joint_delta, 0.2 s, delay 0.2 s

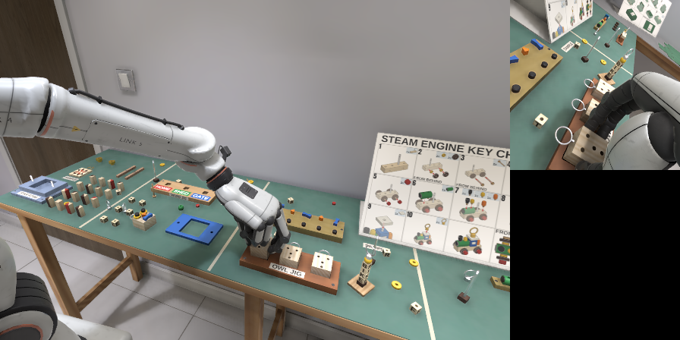R joints 32 -6 124 -65 60 79, 401 -359 53, 4 -9 -100, -13 -99 8, 40, tips 21 35 176, 33 97 178, 9 97 178, -14 61 79, -31 59 72. Torso joints 364. Camera -124 -455 530, 87 19 -45, 23 -97 2

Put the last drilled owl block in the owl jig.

R509522474530518448485t501515496i499493499m500493498r500500500l501500501
